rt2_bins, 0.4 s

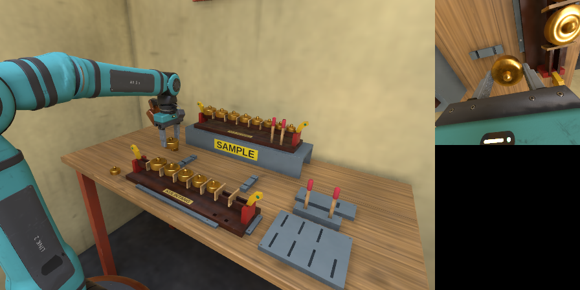R 466 285 115, 0 0 -100, -91 -41 -1, 61. Base. Camera 180 -533 479, 48 78 -41, 85 -52 1

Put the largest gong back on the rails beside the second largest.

0 67 110 135 128 128 128 135 128 128 128
